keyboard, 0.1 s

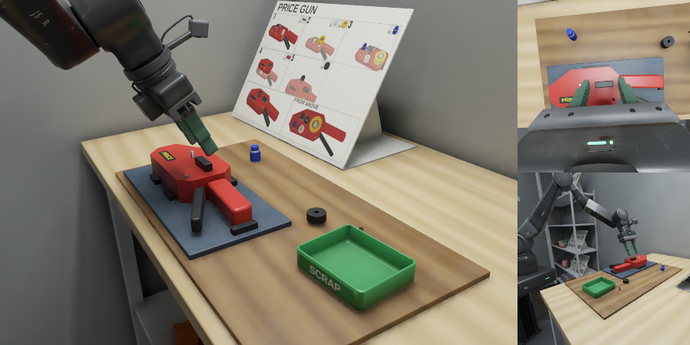R -101 244 674, 39 89 22, 50 0 -87, 52. Camera 347, -2 41 91, 100 5 0

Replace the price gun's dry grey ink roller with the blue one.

> f8
